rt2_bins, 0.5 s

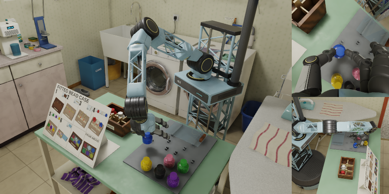R 627 270 934, -39 -33 -86, -81 56 16, 24, tips 0 -25 176, 30 97 175, 0 23 178, -30 99 175. Camera 1099 1036 1670, -45 -74 -51, -86 51 1

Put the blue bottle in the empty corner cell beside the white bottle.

0 111 88 138 127 129 60 239 128 128 128 128 127 128 128 128 128 128 127 128
